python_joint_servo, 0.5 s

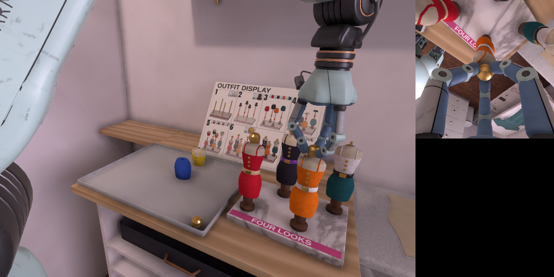R joints 54 20 90 5 68 45, 301 -402 212, -1 1 -100, -18 -98 -1, 18, tips 0 -17 147, 16 7 146, -14 8 146. Torso joints 303. Base. Camera -143 -244 385, 93 11 -36, 13 -99 3
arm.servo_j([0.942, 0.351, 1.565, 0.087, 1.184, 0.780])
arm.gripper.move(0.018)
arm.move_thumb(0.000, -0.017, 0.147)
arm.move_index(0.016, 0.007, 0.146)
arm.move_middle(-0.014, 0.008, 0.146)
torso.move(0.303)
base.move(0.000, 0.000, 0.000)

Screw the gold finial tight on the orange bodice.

arm.servo_j([0.943, 0.351, 1.566, 0.086, 1.182, 0.760])
arm.gripper.move(0.004)
arm.move_thumb(0.000, -0.013, 0.145)
arm.move_index(0.011, 0.006, 0.144)
arm.move_middle(-0.010, 0.005, 0.144)
